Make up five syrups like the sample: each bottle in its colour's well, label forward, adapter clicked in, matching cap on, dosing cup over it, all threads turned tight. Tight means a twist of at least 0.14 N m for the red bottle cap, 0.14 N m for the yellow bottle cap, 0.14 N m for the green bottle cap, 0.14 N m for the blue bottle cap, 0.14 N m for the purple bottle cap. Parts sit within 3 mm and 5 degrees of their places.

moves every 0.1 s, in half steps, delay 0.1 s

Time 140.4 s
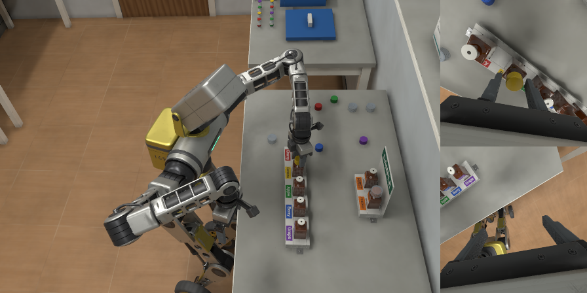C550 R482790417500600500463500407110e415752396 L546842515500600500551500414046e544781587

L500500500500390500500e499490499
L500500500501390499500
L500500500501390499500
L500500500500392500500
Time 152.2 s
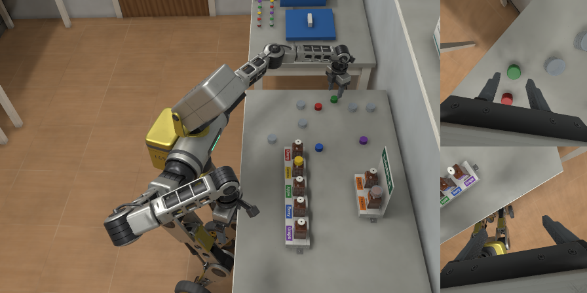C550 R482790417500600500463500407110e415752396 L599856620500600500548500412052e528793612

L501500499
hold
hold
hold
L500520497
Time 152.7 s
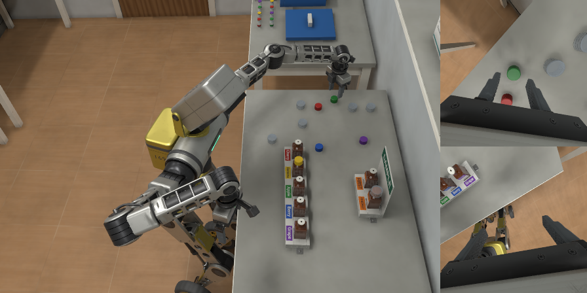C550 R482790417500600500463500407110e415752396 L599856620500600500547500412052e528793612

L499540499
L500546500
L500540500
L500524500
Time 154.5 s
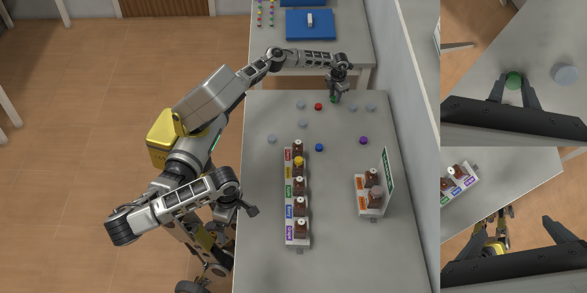C550 R482790417500600500463500407110e415752396 L599866619500600500547500412031e529796611

L474450441500466500500
L462458410500446500500
L454464393500432500500
L452468389497422500500
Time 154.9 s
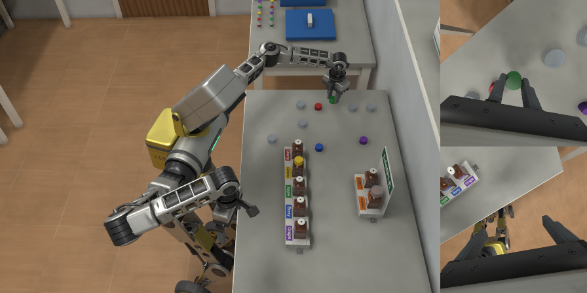C550 R482790417500600500463500407110e415752396 L593856604501600501571500430031e522792617

L454472390497414500500
L454474393499410501500
L456474396499406501500
L458474400499406501500e517488486
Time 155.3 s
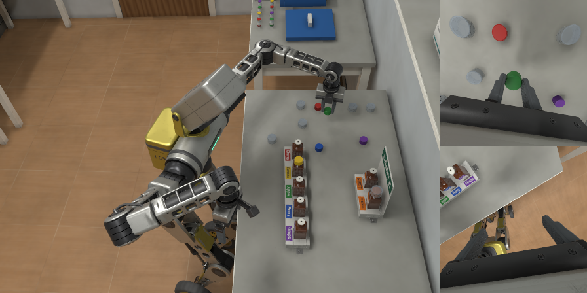C550 R482790417500600500463500407110e416752396 L583850581500600501599500486031e521791618

L458476400499404501500e521482481
L457478401499402501500
L458476403500400500500
L459476404500400500500
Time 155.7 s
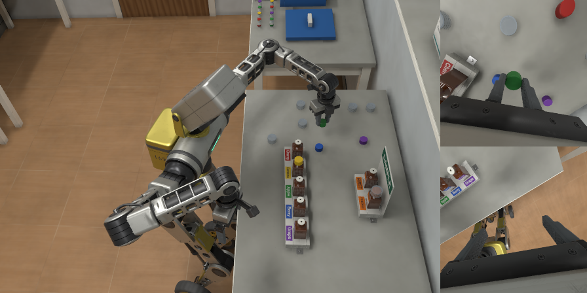C550 R482790417500600500463500407110e416752396 L574844560500600500584500554031e527788613

L461476403499400501500
L459476401499400501500
L457476401500400500500
L457476399500400500500e543468436
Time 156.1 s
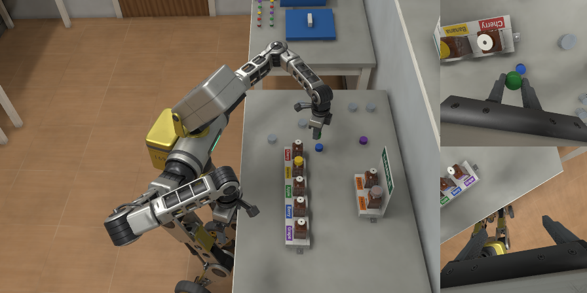C550 R482790417500600500463500407110e416752396 L565839539500600500527500596031e535784603

L456474396500400500500
L456474393500402500500
L454474390499406499500
L452474389497412500500e527460401
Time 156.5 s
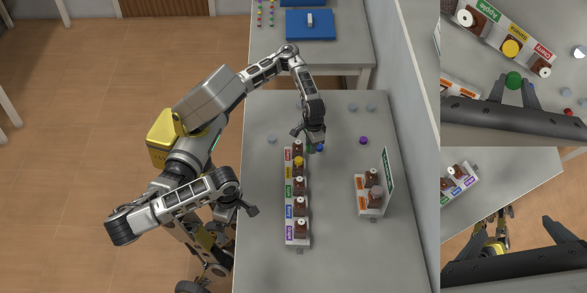C550 R482790417500600500463500407110e415752396 L557834519500600501464499593031e542779590

L452480389499422501500
L455488394500432500500
L464508417500448500500
L477524446499466501500
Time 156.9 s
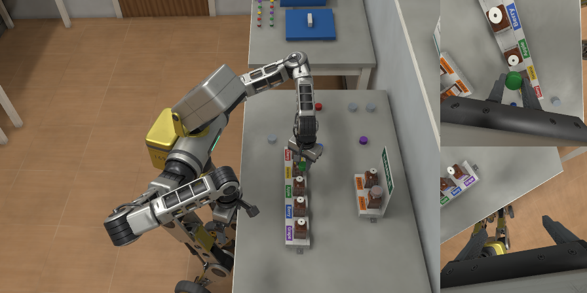C550 R482790417500600500463500407110e416752396 L545830493500600501416500555031e548771563

L490524476497484500500
hold
L500502500500500500500
hold
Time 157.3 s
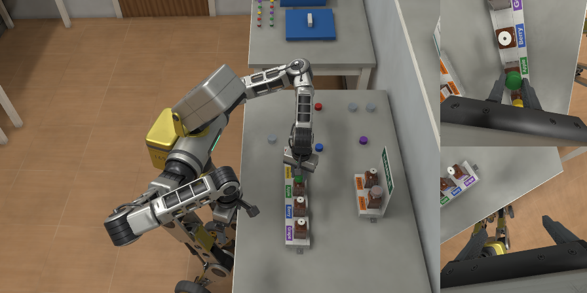C550 R482790417500600500463500407110e415752396 L543834489500600500411500545031e548772560

hold
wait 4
L501500501
L501502504
L503506506
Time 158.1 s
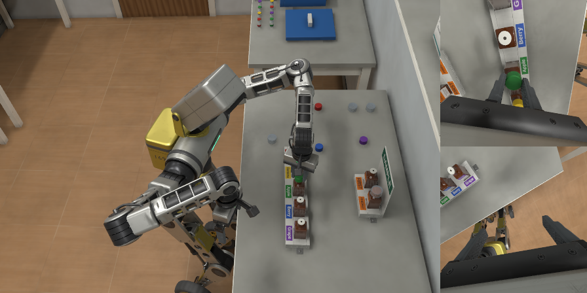C550 R482790417500600500463500407110e415752396 L543834489500600500411500545031e548772561

L503508508
L503508508
L501508507
L503508506
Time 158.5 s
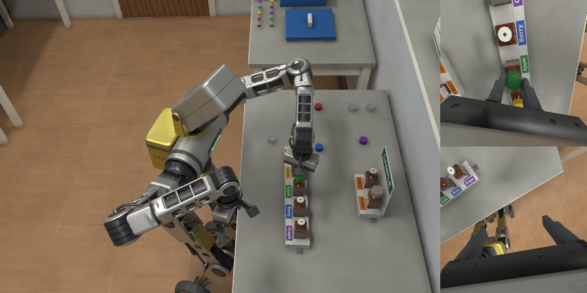C550 R482790417500600500463500407110e415752396 L544835490500600500411500545031e548773562

L504508507
L501508507
L501510504
L500510503
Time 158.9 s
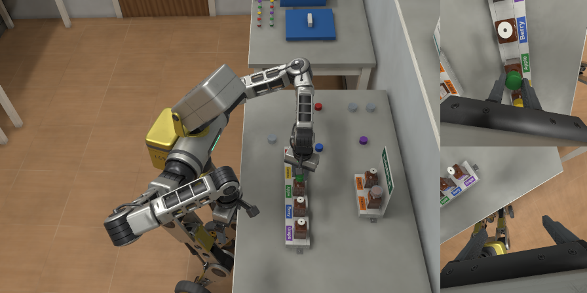C550 R482790417500600500463500407110e415752396 L544837492500600500411500545031e548773563

L500510500
L500510500
L500510500
L500510500
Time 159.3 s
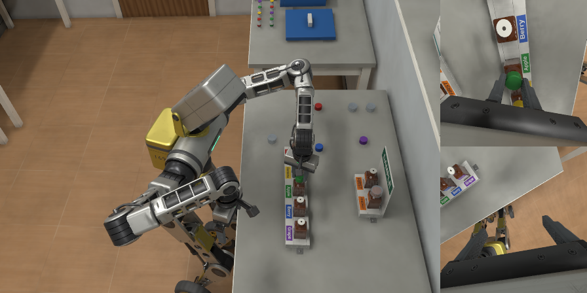C550 R482790417500600500463500407110e415752396 L544840492500600500411500545031e549775563

L500510500
L500510500
hold
hold
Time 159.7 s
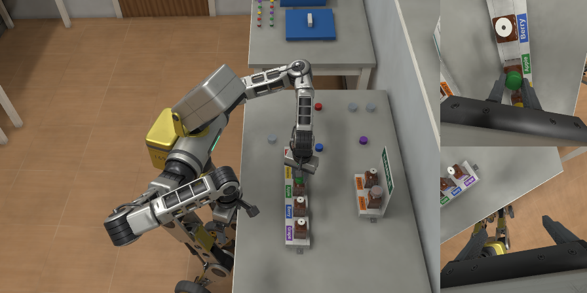C550 R482790418500600500463500407110e415752396 L544841492500600500411500545031e549775563

hold
L500506500500548500500
L500506500500596500500
L500506500500616500500
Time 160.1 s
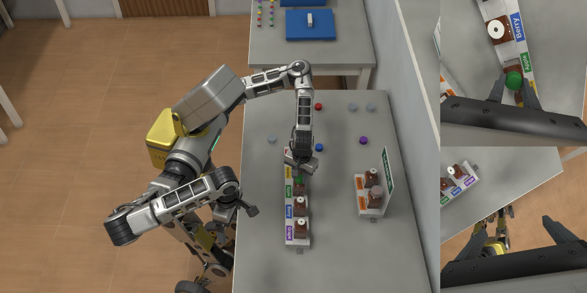C550 R482790418500600500463500407110e415752396 L544841492501600500424500565031e549776563

L500506500500618500500
L501506501500620500500e501510501
L501506501500620500500
L501506501500620500500
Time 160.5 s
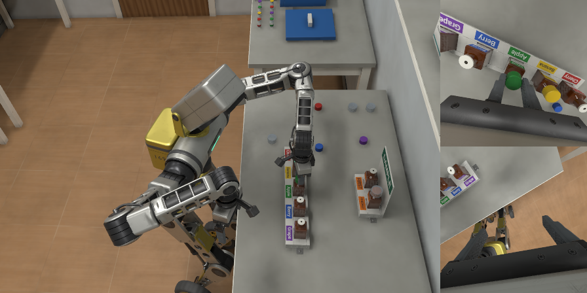C550 R482790417500600500463500407110e415752396 L544841492500600500500500600031e550778564

L501506501500620500500
L503506500500620500500
L503506500500618500500e501506499
L503506500500618500500
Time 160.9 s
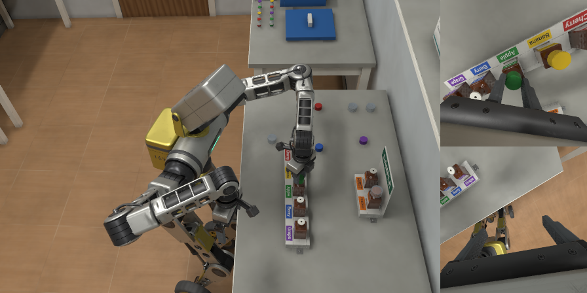C550 R482790418500600500463500407110e415752396 L544841492500600500583500556031e550781564

L503506500500620500500
L503506500500620500500
L503506500500620500500
L501506499500620500500
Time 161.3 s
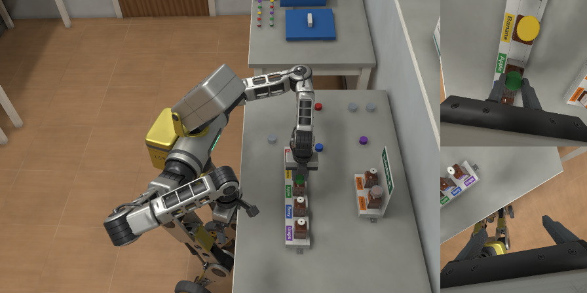C550 R482790418500600500463500407110e415752396 L545841492500600500596500472031e550783564

L501506499500618500500e501508501
L501506499500618500500
L501506499500620500500
L501506499500620500500
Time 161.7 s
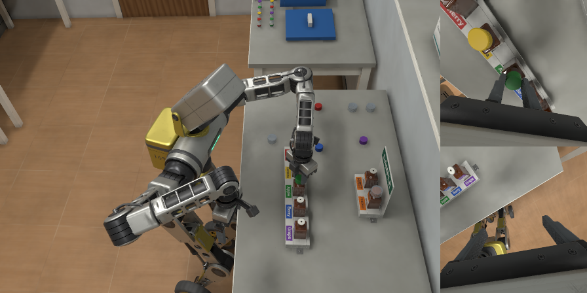C550 R482790418500600500463500407110e415751396 L545841492500600500551500414031e551784564

L501506499500620500500e500502503
L501506499499620501500
L501506499500620500500
L500506500500620500500
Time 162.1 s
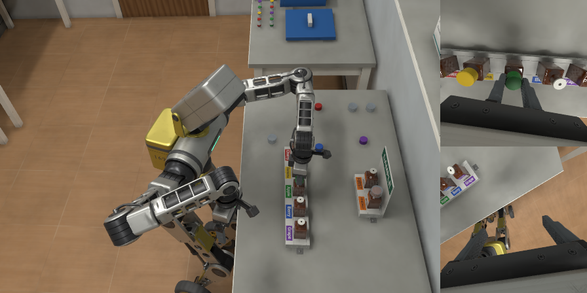C550 R482790418500600500463500407110e416752396 L545842492500600500456500410031e551786564

L500506500500620500500
L500506500500618500500
L500506500500610500500e500502500
L500506500500572500500
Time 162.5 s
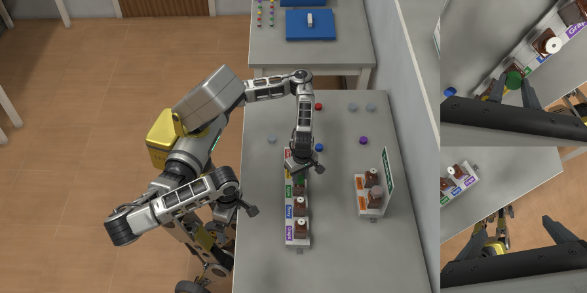C550 R482790417500600500463500407110e415752396 L545842492500600500404500473031e551787564

hold
hold
hold
L500500500
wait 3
L500500500500500500515
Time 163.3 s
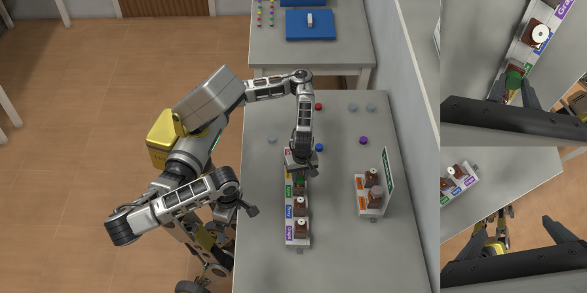C550 R482790417500600500463500407110e416752396 L544842492501600500401501485031e551787564

hold
hold
hold
L500502500500484500500
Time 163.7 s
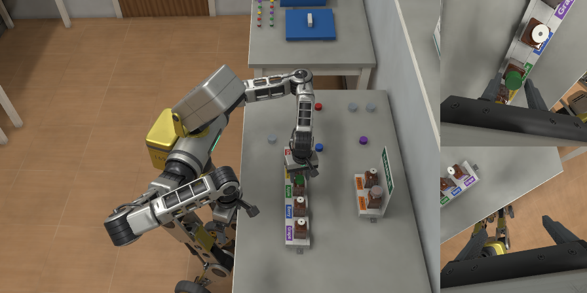C550 R482790417500600500463500407110e416752396 L544842492501600500401501485046e551787564

L501504501500442500500
L501504501500406500500
L500502500500392500500
L500500500500390500500
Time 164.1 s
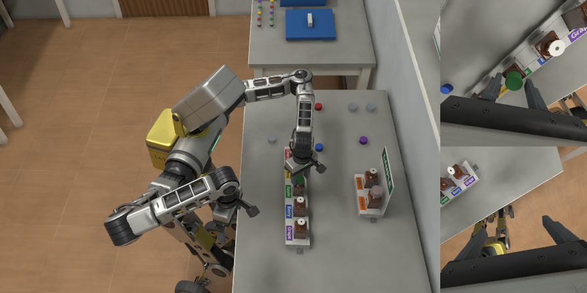C550 R482790417500600500463500407110e416752396 L545842492500600500426501433046e551787564

L500500500500390500500e499488501
L500500500500390500500
L501500499500390500500
L500500500500390500500
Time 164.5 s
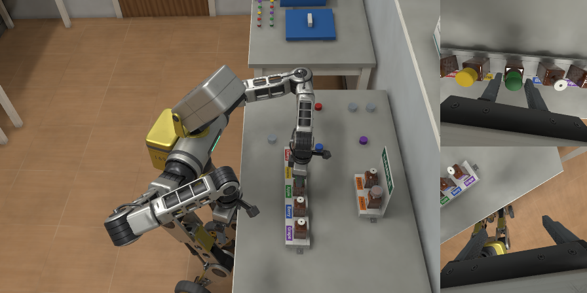C550 R482790417500600500463500407110e416752396 L545842492500600501498501400046e551785564

L500500500499390499500
L500500500499390499500
L500500500500390500500e499488501
L500500500500390500500
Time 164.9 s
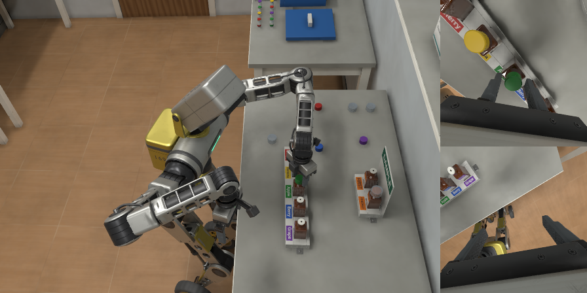C550 R482790417500600500463500407110e416752396 L545842492500600500564500423046e550785564

L500500500500390500500
L500500500500390500500
L500500500500390500500
L500500500500390500500
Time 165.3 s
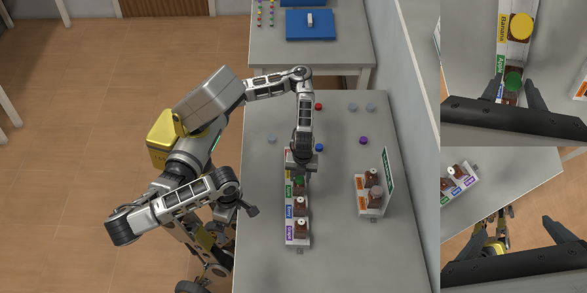C550 R482790417500600500463500407110e416752396 L545842492500600500600500503046e550783564

L500500500500390500500e499488501
L500500500500406500500
L500500500500448500500
L500500500500484500460
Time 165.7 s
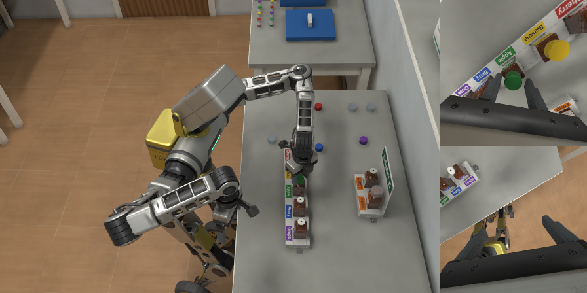C550 R482790417500600500463500407110e415752396 L545842492500600500580500560046e550781564

L500500500500500500460
L500500500500502500462
hold
L500500500500516500500
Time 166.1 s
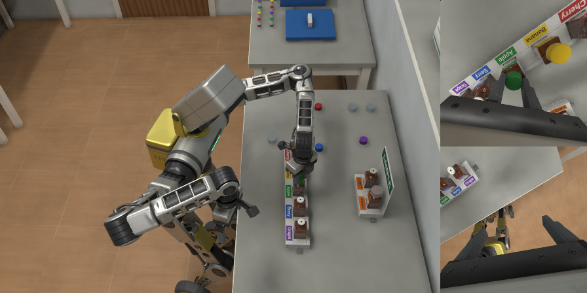C550 R482790417500600500463500407110e415752396 L545842492500600500578500562031e550781564

L500500500500558500500
L500500500500594500500
L500500500500608500500
L500500500500610500500e500502500
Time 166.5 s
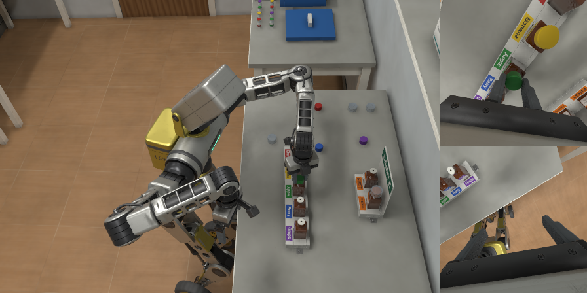C550 R482790417500600500463500407110e415752396 L545842492500600500600500509031e550783564

L501500501500610500500
L501500501500610500500
L501500501500610500500
L501500501500610500500
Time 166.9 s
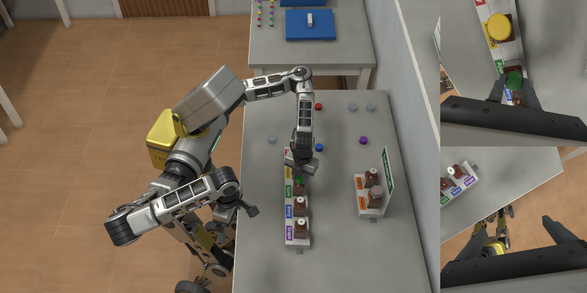C550 R482790417500600500463500407110e416752396 L545842492500600500581500441031e550784564

L500500500500610500500
L500500500500610497500e500498497
L500500500500612497500
L500500500500612500500
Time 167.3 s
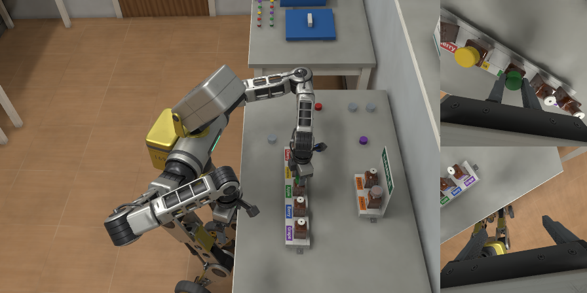C550 R482790417500600500463500407110e416752396 L544843492500600500513500401031e551785564

L501500501500610500500
L501500501500610500500
L500500500501610499500
L500500500501610499500e500498497
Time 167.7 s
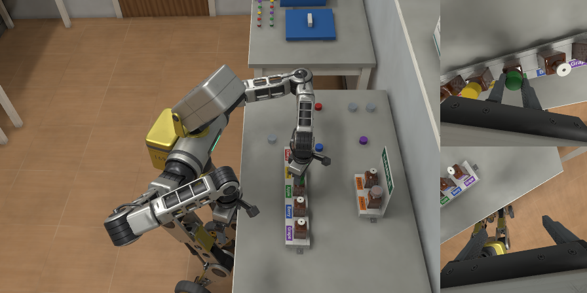C550 R482790417500600500463500407110e415752396 L545843492500600500429500429031e551787564

L500500500500610500500
L501500501500594500500
L501500501500552500500
L500500500501516499500
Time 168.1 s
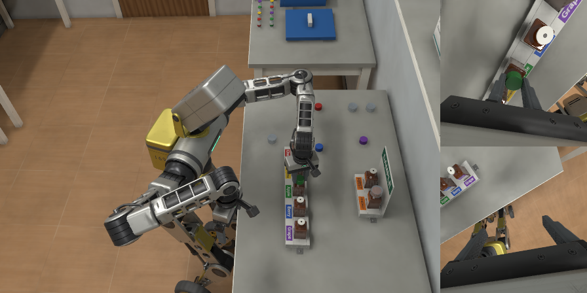C550 R482790417500600500463500407110e416752396 L545843492499600500401499485031e551788564

hold
hold
L501500501500500500515
hold
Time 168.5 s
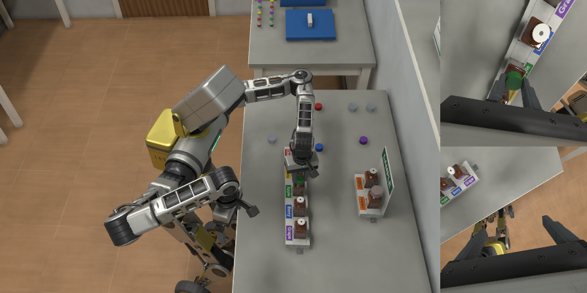C550 R482790417500600500463500407110e416752396 L545843492500600500401500486046e551788564

L500500500500498500500
L499500499500468500500
L500500500500424500500
L500500500500398500500
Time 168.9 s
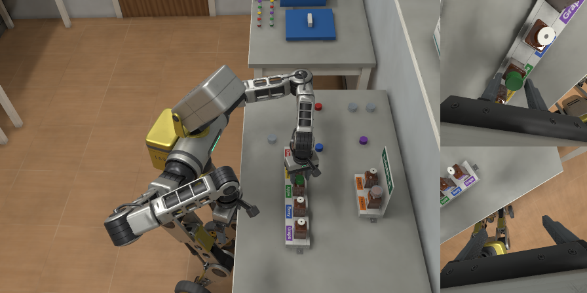C550 R482790417500600500463500407110e416752396 L545843492500600500405500469046e551788564

L500500500500390500500
L500500500500390500500e499486499
L500500500500390500500
L500500500500390500500
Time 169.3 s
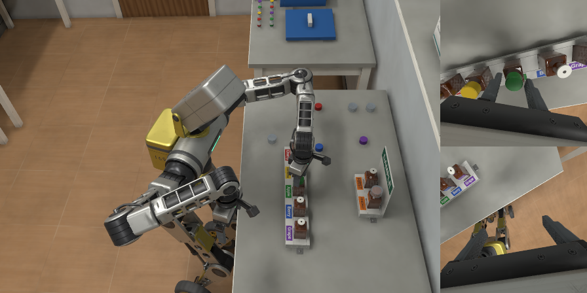C550 R482790417500600500463500407110e416752396 L545843492500600500456500410046e551787564

L500502500500390500500
L500500500500390500500
L500500500500390500500
L500500500500390500500
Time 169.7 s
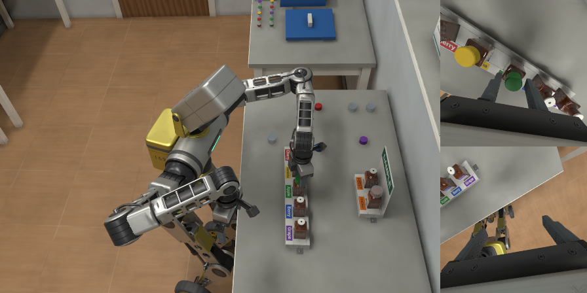C550 R482790417500600500463500407110e416752396 L545843492500600500535500406046e551785564

L500500500500390500500e499488499
L500500500500390500500
L500498500500390500500
L500500500500390500500
